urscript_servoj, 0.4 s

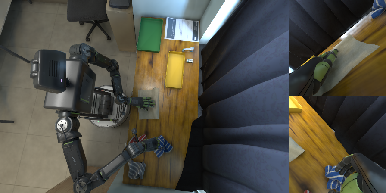R joints 92 67 -96 109 -110 54 -146, 510 -286 900, -1 0 -100, 97 25 -1, 46, tips 15 16 124, 21 77 125, 4 77 125, -13 78 122, -28 79 109. L joints 22 11 -70 101 -36 -78 74, 442 -26 713, 44 2 -90, -90 0 -44, 29, tips 56 -104 74, 27 -144 97, 4 -153 103, -18 -145 97, -40 -123 85. Torso joints 354. Base. Camera 467 -190 1922, -2 20 -98, 100 8 0
servoj([1.6133, 1.1730, -1.6726, 1.9006, -1.9192, 0.9502, -2.5454]) # right
rq_move(134) # right
set_thumb([0.015, 0.016, 0.124]) # right
set_index([0.021, 0.077, 0.125]) # right
set_middle([0.004, 0.077, 0.125]) # right
set_ring([-0.013, 0.078, 0.122]) # right
set_little([-0.028, 0.079, 0.109]) # right
servoj([0.3807, 0.1966, -1.2210, 1.7662, -0.6220, -1.3687, 1.2955]) # left
rq_move(177) # left
set_thumb([0.056, -0.104, 0.074]) # left
set_index([0.027, -0.144, 0.097]) # left
set_middle([0.004, -0.153, 0.103]) # left
set_ring([-0.018, -0.145, 0.097]) # left
set_little([-0.040, -0.123, 0.085]) # left
set_torso([0.354])
set_base([0.000, 0.000, 0.0000])

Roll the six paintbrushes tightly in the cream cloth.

rq_move(133) # right
set_ring([-0.013, 0.077, 0.122]) # right
servoj([0.4009, 0.1867, -1.2008, 1.7323, -0.5949, -1.3432, 1.2877]) # left
rq_move(180) # left
set_index([0.027, -0.143, 0.098]) # left
set_middle([0.004, -0.151, 0.104]) # left
set_little([-0.040, -0.122, 0.086]) # left
set_base([0.000, 0.000, 0.0001])
